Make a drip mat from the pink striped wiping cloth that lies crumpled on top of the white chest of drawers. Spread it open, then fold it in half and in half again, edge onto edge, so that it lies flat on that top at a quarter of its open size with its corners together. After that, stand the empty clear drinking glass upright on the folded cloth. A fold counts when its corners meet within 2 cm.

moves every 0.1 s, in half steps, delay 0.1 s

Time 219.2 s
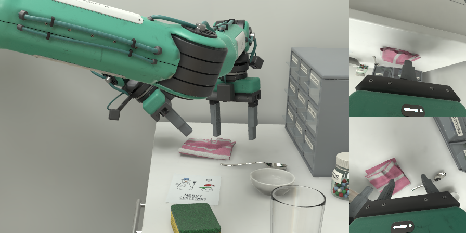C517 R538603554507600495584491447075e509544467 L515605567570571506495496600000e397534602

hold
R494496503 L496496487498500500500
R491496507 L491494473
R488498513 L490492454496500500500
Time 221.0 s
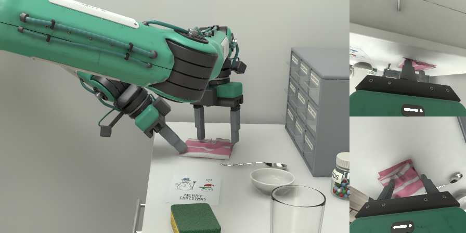C517 R530608562507600495584491446075e506548474 L512610552571570504495500600000e399541598

R498506502
R500510504498500498500
R501510506
R501508510
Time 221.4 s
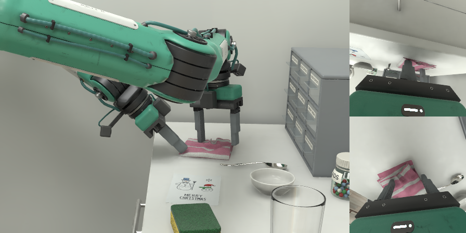C517 R530610562508599494584490446075e505548474 L512610552571570504495500600000e399541598

R503504510
R503502508
R503500510
R503500508
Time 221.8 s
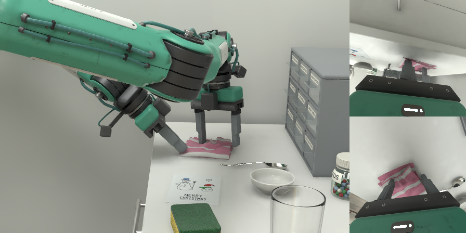C517 R531611564508599494584490447075e504548477 L512610552571570504495500600000e399541598

R501500506
hold
hold
R500500500
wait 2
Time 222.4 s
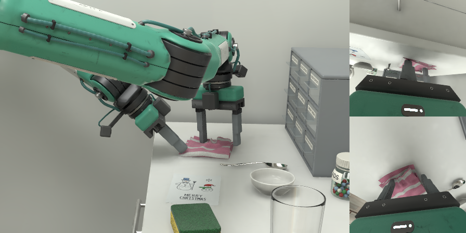C517 R531611566508600494584490447075e504548479 L512610552571570504495500600000e399541598

R498496500
R498494500
R500490500
R502484496
R507478489
